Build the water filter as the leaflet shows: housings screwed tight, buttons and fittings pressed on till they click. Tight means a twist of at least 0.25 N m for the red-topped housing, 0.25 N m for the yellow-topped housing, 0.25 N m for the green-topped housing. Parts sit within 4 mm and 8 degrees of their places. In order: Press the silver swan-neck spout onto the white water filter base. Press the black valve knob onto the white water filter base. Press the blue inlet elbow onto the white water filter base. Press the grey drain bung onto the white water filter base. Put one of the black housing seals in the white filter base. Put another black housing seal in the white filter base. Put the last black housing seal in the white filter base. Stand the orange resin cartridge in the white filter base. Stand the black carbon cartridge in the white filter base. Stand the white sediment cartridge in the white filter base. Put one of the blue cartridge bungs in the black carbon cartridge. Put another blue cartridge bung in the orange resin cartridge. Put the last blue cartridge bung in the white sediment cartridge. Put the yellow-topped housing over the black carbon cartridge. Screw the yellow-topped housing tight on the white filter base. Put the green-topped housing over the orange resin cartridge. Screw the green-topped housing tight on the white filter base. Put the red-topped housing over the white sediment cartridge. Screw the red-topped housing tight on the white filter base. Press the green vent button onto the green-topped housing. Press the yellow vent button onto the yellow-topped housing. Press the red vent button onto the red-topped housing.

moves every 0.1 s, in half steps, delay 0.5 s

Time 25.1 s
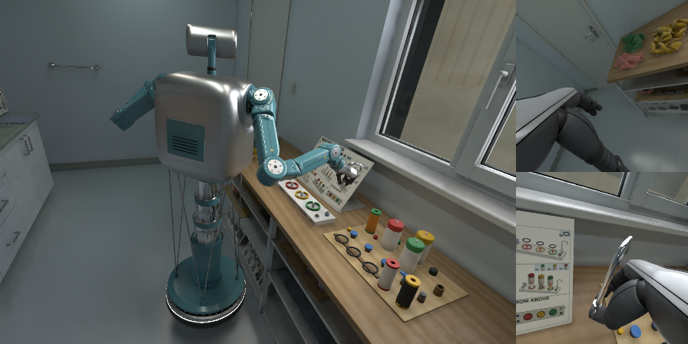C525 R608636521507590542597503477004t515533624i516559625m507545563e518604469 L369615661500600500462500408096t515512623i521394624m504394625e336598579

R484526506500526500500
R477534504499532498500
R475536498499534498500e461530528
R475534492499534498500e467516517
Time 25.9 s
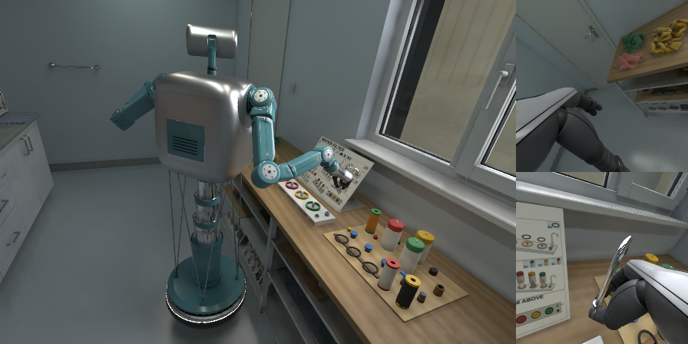C525 R604642521517590539590502456004t515533624i516559625m507545563e511611475 L369615661500600500462500408096t515512623i521394624m504394625e336598579

R477528491497534500500e492510512
R475534492497534500500e493510514
R476538494499532498500e495508512
R482542494500524500500e501502504
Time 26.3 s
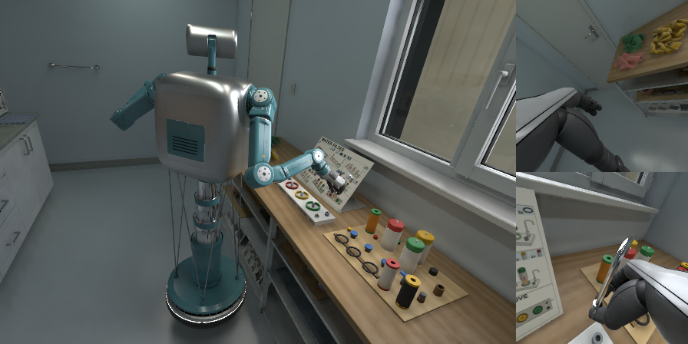C525 R600648519526590534576502435004t515533624i516559625m507545563e507614478 L369615661500600500462500408096t515512623i521394624m504394625e336598579

R489542496498514501500e507498496
R496528498498506501500e507498496
R499510498
hold
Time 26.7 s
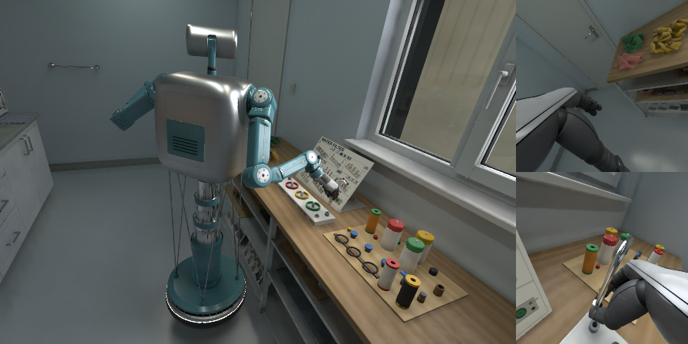C525 R595655517535590525558500418004t515533624i516559625m507545563e506616481 L369615661500600500462500408096t515512623i521394624m504394625e336598579

Rt504524491
hold
hold
hold
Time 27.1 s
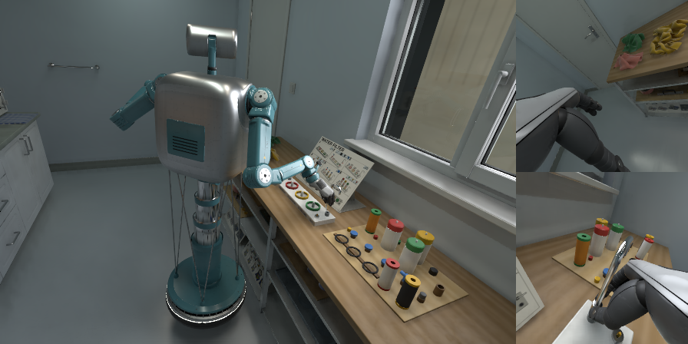C525 R594661516536591522552500415004t515533624i516559625m507545563e507615481 L369615661500600500462500408096t515512623i521394624m504394625e336598579

R502498499
hold
hold
hold
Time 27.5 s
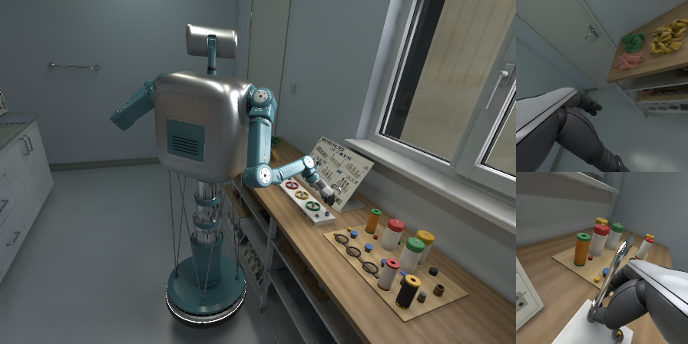C525 R594661516536591522552500415004t515533624i516559625m507545563e507615481 L369615661500600500462500408096t515512623i521394624m504394625e336598579

R502502499
R502504496501502502500e505496493
R503506492504502502500e509492489
R505506490e508492488
R503508495501500502500e508494493
R500510497e505496496
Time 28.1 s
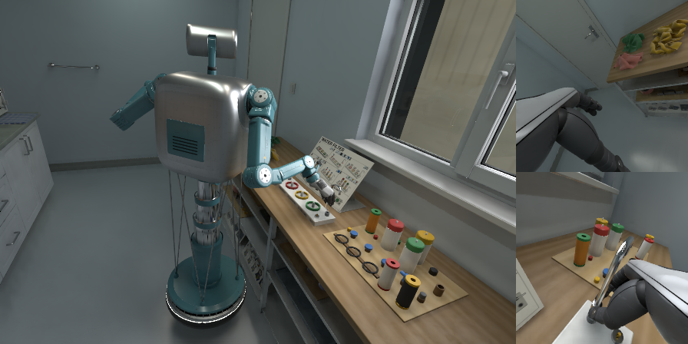C525 R594661516536591522552500415004t515533624i516559625m507545563e507615481 L369615661500600500462500408096t515512623i521394624m504394625e336598579

R500512500e505498496
R500512500e505498496
R500510500t504525491e503498497
R500510500e503500500
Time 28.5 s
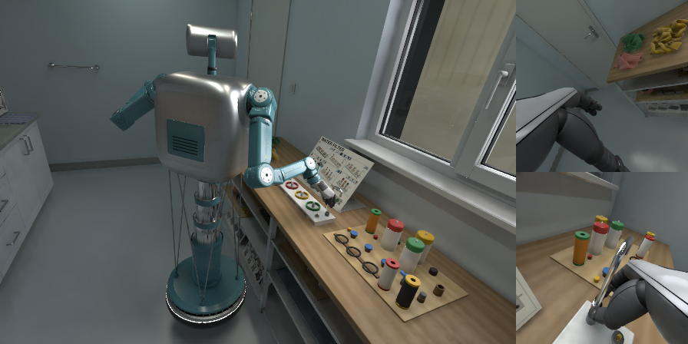C525 R595662515535591524552503414004t515533624i516559625m507545563e509614479 L369615661500600500462500408096t515512623i521394624m504394625e336598579

R500510500
R500512500
R500514500
R500500500500500500500
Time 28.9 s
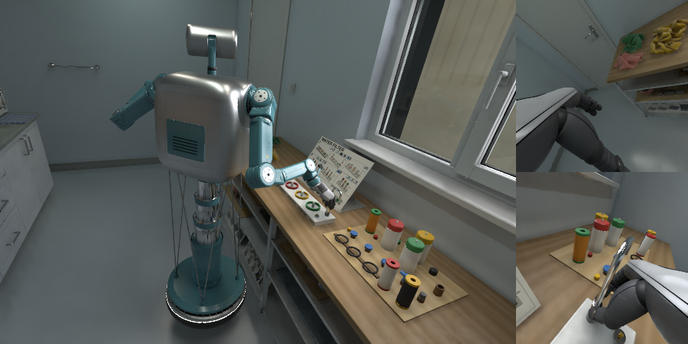C525 R595665515535591524552503414004t515533624i516559625m507545563e509613478 L369615661500600500462500408096t515512623i521394624m504394625e336598579

hold
R503500500
hold
hold
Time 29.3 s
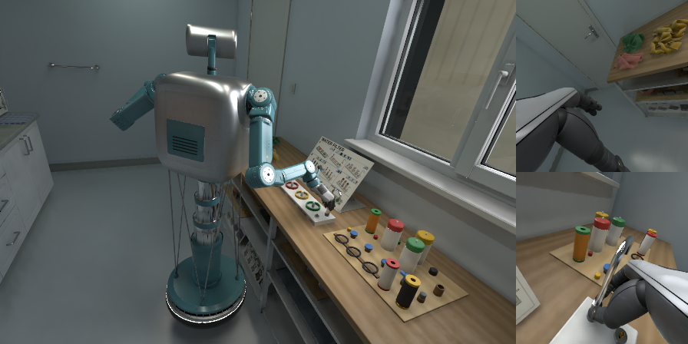C525 R595666515535591524552502414004t516533624i516559625m507545563e509614478 L369615661500600500462500408096t515512623i521394624m504394625e336598579

hold
R500498500
R500494500
hold
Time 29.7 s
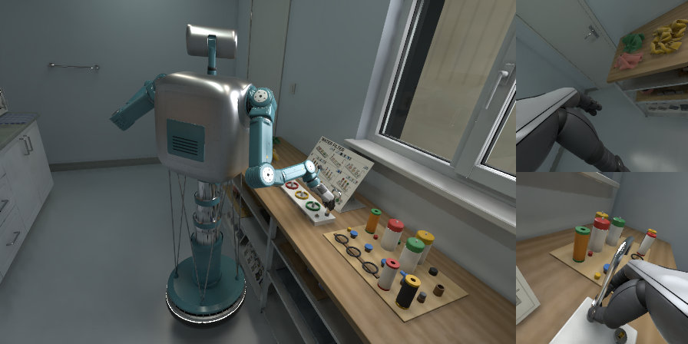C525 R595666515535591524552502414004t515533624i516559625m507545563e509614478 L369615661500600500462500408096t515512623i521394624m504394625e336598579

hold
hold
R500500500
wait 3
Rt505525490
hold
hold
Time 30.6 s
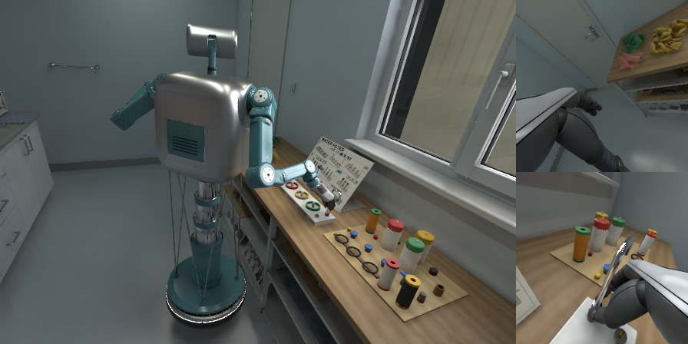C525 R595666515535591524552502414004t515533624i516559625m507545563e509614478 L369615661500600500462500408096t515512623i521394624m504394625e336598579

hold
R500498500t503518494i502484494
R503496500t501505499i501495499
Rt500499500i500501500
R499492498500502500500t500499500i500501500
R492474494t501499500i500502500e503484479
R484456487500500500500t501498500i500502500e498474467
R483442486t500494500i500506500m500500502e492474470
R490436485t500495500m500498504e496480477
R516432491m500499507e521484485
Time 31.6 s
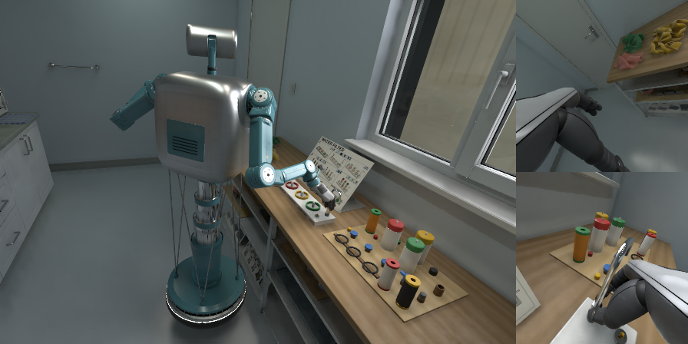C525 R595665514535591523551502414007t515531625i516561625m507545563e509614478 L369615661500600500462500408096t515512623i521394624m504394625e336598579

R546434495m500500506e550490494
R565444499m500500503e565494502
R574454500i500503500m500500502e569496507
R571468500m500500502e563494509
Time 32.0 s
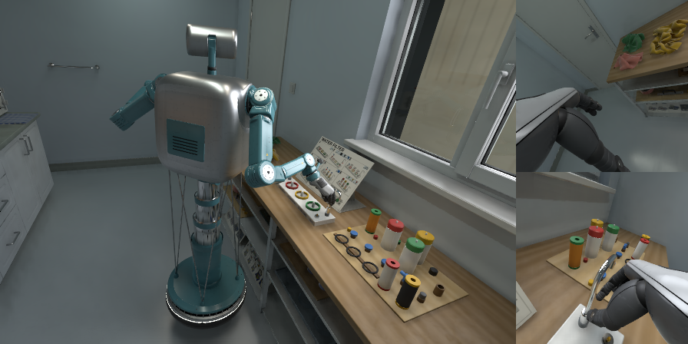C525 R592653512535591524551502414014t515526625i516566625m507544565e509609472 L369615661500600500462500408096t515512623i521394624m504394625e336598579

R561478500t501502499i500504500
R538486499m500500502
R516494500i499504501m499500502
Rt502502500i500502501
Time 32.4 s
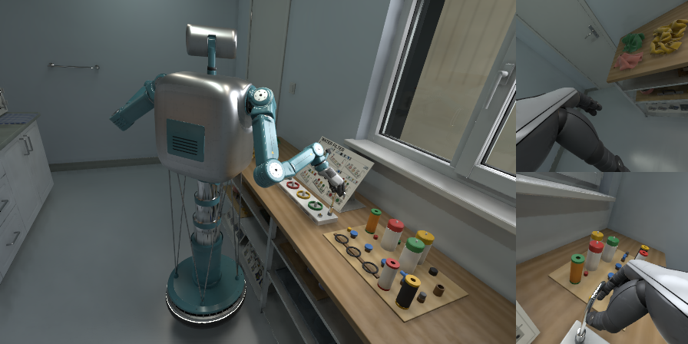C525 R603642511535591523551503414015t515524625i515566625m507543570e520607472 L369615661500600500462500408096t515512623i521394624m504394625e336598579

Rt502507499i500495499
Rt503510498i501492498m500500498
Rt502504500i501499500m500500502
Rt502490503i502513503m499501519
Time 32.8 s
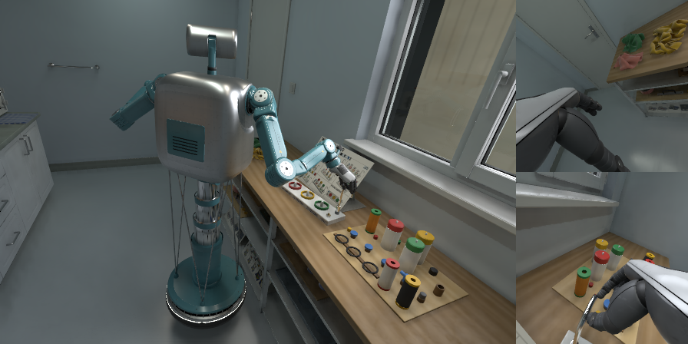C525 R611638511535591524551503414017t513525624i515570625m506543573e527606474 L369615661500600500462500408096t515512623i521394624m504394625e336598579

Rt500475503i504528502m499526545
Rt501466501i505529500m499552548
Rt500469497i504520498m501560530
Rt502479496i504511498
Ri503508498m501518500
